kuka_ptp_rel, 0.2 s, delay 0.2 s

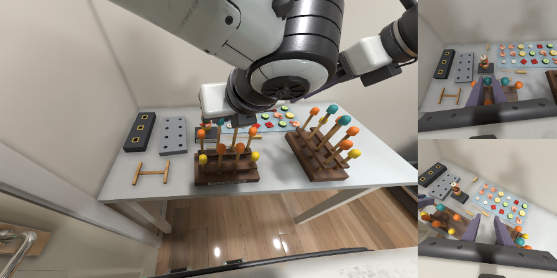R joints 113 78 -82 122 -85 82 -152, 461 -296 262, 54 19 -82, 33 -95 0, 40. L joints 139 -7 -108 102 97 -73 111, 436 -74 225, 64 7 -77, 10 -99 0, 23. Torso joints 351. Camera 149 -9 459, 67 -8 -74, -11 -99 0

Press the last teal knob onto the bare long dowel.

R: PTP_REL {A1 -0.07, A2 -0.12, A3 -0.06, A4 -0.17, A5 -0.05, A6 -0.05, A7 -0.05}
L: PTP_REL {A1 -0.58, A2 -0.39, A3 -0.52, A4 0.19, A5 -0.68, A6 0.43, A7 0.73}
L: GRIP(0.0)
